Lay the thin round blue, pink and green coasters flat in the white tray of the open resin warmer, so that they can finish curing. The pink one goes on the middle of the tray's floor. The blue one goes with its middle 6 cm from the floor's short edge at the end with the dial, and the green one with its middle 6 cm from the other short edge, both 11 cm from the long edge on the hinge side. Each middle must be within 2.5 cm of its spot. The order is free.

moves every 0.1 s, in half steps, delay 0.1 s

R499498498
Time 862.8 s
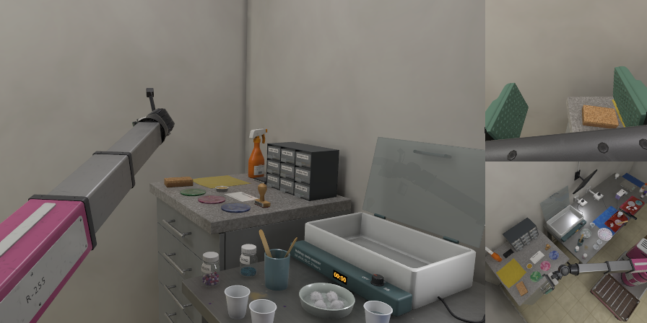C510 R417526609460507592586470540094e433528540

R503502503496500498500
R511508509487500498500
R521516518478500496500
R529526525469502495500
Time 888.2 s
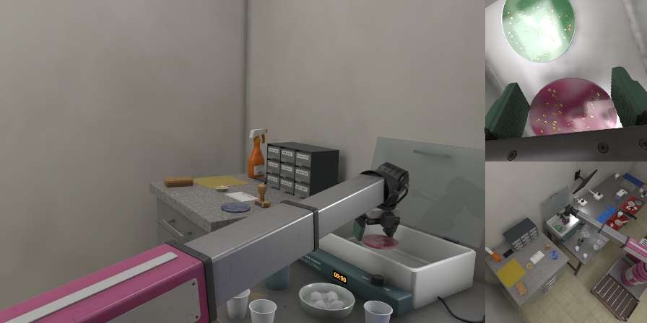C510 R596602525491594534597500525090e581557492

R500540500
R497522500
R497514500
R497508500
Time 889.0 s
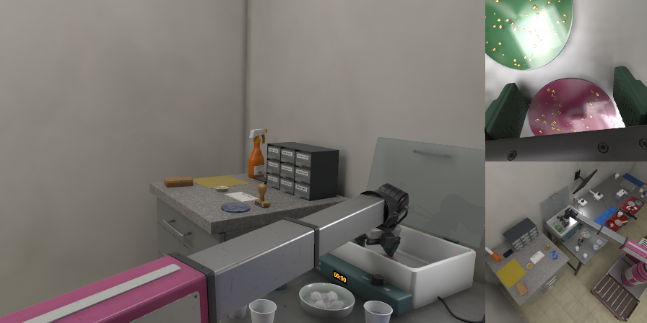C510 R597614525491594534597500526094e582568491

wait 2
R497472500
R493444501500498500500
R484412506500496500500
R474396512499496498500
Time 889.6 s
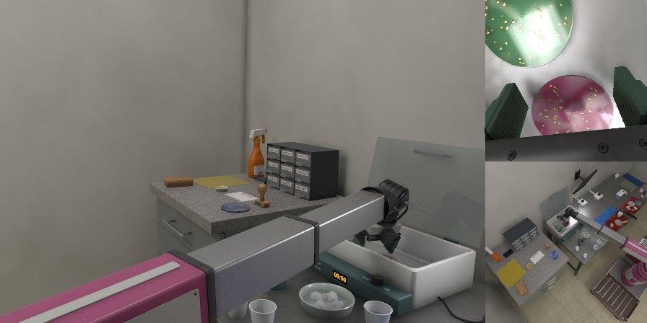C510 R597609525491594533596500526094e582564492

R459390520499496498500
R443396529500494500500
R427408537500494500500
R418418543500494500500
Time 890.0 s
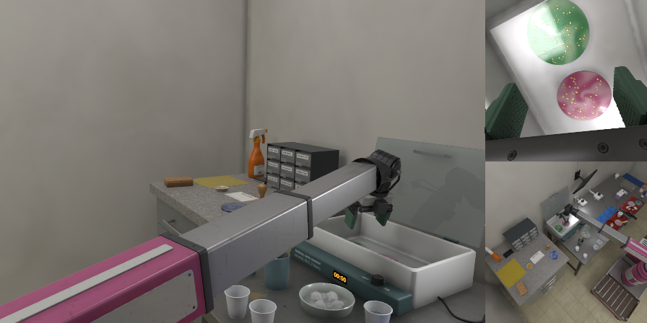C510 R591591528491594533596500529094e576546495

R410432546
R406440550500496500500
R400448553500494500500
R397452552500494500500
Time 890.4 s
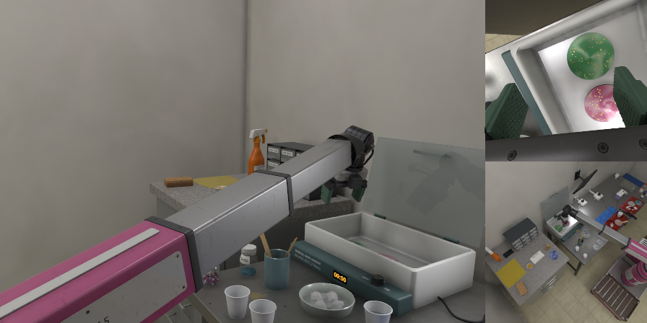C510 R572575538489594532595500533094e560533504

R396458554500494500500
R396462554
R396466554500496500500
R394472555498494501500
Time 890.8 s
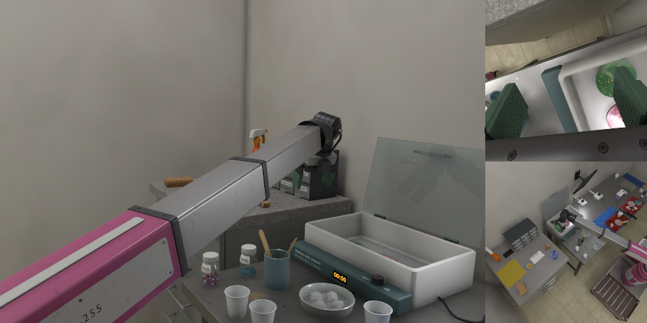C510 R552566549488594531593499536094e542525514

R393478556498492501500
R393482556500494500500
R391486555500494500500
R391490555500494500500
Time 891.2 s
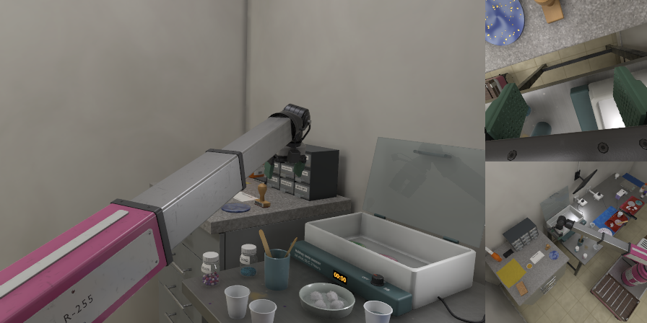C510 R531562561487594530592500540094e524522525

R391494558500492500500
R393498556500492500500
R394510555500494500500
R399526551500494500500
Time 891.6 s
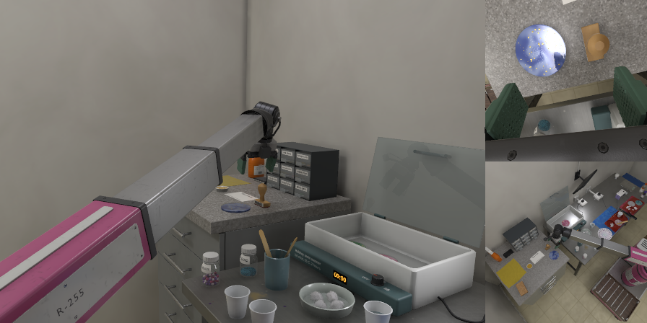C510 R509561572486595529590500544094e505521536

R418558543501494502500
R441584530
R469596513
R486590505
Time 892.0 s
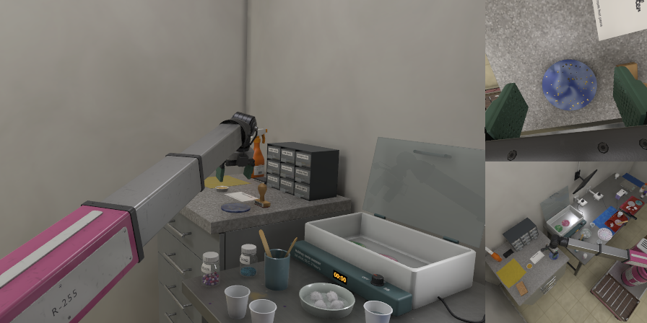C510 R494570581485595529588500547094e491531544

R497568500
R497546500
R499520498
hold
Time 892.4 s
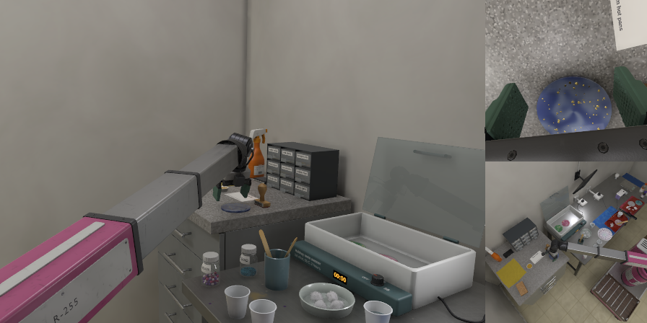C510 R491586582484594529588500548094e489544544

R499498498
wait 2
R498500501
R500504500
R500508500
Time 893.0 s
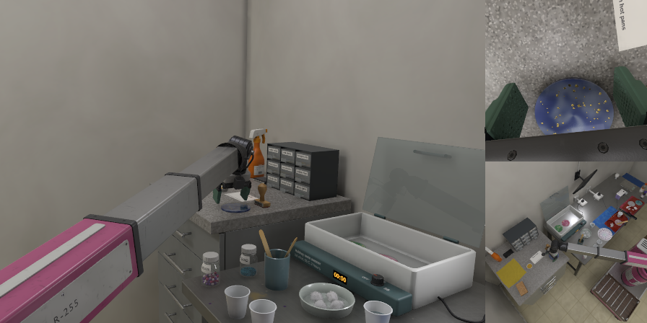C510 R491589582484594529588500548094e489546544

R499508498
R497508500
R497508500
R497508500
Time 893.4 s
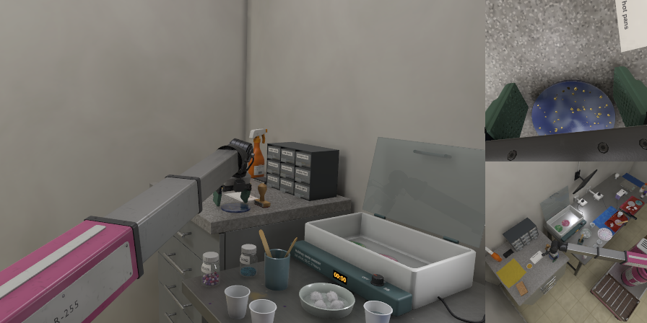C510 R491591582484594529588500548094e490548544

R499506498
R499506498
R500508500
R497496500
hold
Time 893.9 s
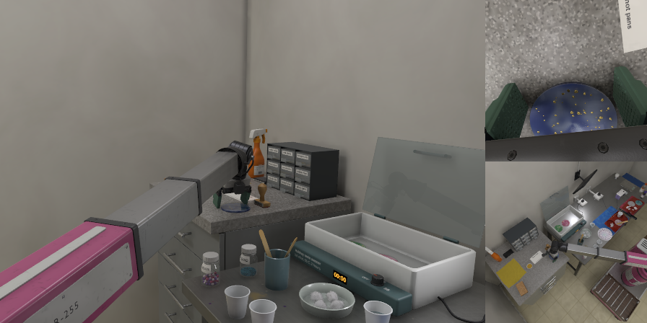C510 R491593582484594529588500548094e490549544

hold
hold
hold
hold
R502496496
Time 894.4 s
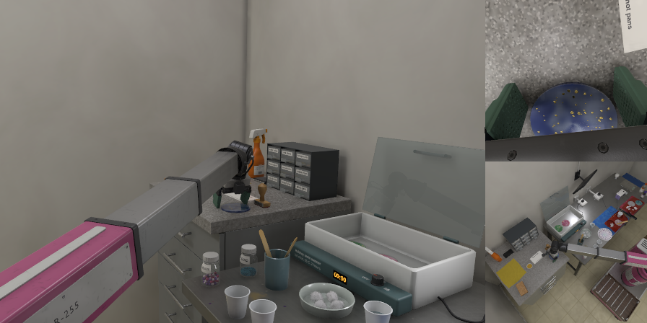C510 R491593582484594529588500548094e490549544

R502496493
R503496492
R500498494499500498487
hold
